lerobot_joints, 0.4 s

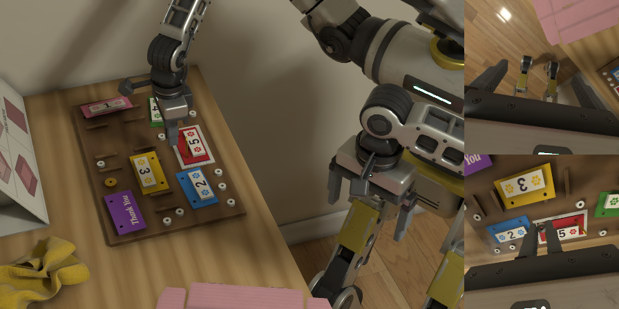R joints -8 127 -23 114 -62 50 41, 320 -449 90, 0 0 -100, -53 -85 0, 15. L joints 112 22 -85 95 -68 101 -105, 401 49 268, 0 0 -100, 0 -100 0, 110. Torso joints 352. Base. Camera 1176 400 1159, -57 -46 -68, -63 77 1
{"right_j1.pos": -7.7, "right_j2.pos": 126.9, "right_j3.pos": -22.8, "right_j4.pos": 114.0, "right_j5.pos": -61.6, "right_j6.pos": 50.4, "right_j7.pos": 40.7, "right_grip.pos": 14, "left_j1.pos": 112.0, "left_j2.pos": 22.3, "left_j3.pos": -84.9, "left_j4.pos": 94.6, "left_j5.pos": -68.3, "left_j6.pos": 101.2, "left_j7.pos": -104.5, "left_grip.pos": 100, "t1.pos": 352.1, "forward.pos": 0.0, "left.pos": 0.0, "turn_left.pos": 0.0}

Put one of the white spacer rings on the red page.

{"right_j1.pos": 0.0, "right_j2.pos": 130.8, "right_j3.pos": -29.1, "right_j4.pos": 122.0, "right_j5.pos": -61.4, "right_j6.pos": 48.9, "right_j7.pos": 42.2, "right_grip.pos": 11, "left_j1.pos": 112.0, "left_j2.pos": 22.2, "left_j3.pos": -84.9, "left_j4.pos": 94.5, "left_j5.pos": -68.3, "left_j6.pos": 101.2, "left_j7.pos": -104.5, "left_grip.pos": 100, "t1.pos": 352.1, "forward.pos": -0.1, "left.pos": 0.0, "turn_left.pos": 0.0}
